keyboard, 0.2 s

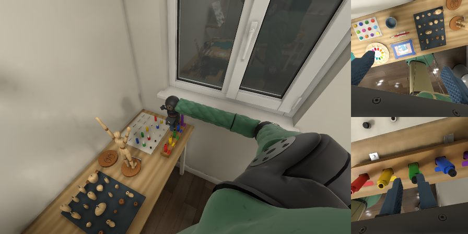R -15 738 665, 0 100 -1, 43 1 90, 24. L -547 101 135, 0 100 0, 80 0 60, 110. Base. Head -37 43. Camera 1652, 0 69 72, 100 0 0

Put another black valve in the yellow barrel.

R> a38 f8 s8
